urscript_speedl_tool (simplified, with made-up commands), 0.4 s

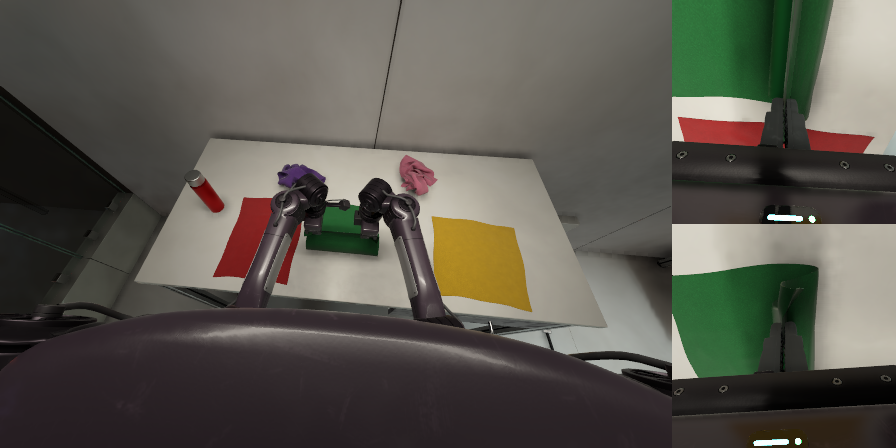R 98 672 348, 0 100 0, -9 0 -100, 2. L -62 672 363, 0 100 -1, -8 -1 -100, 2. Base. Head 5 60. Camera 1640, 0 87 50, 100 0 0

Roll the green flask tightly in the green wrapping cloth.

right: speedl(in_tool([0.002, -0.034, 0.039, 0.01, 0.00, 0.00]), a=5)
right: rq_move(247)
left: speedl(in_tool([0.004, -0.038, 0.036, 0.00, 0.00, 0.00]), a=5)
left: rq_move(247)
set_base([0.000, 0.000, 0.000])
set_head([0.00, 0.00])
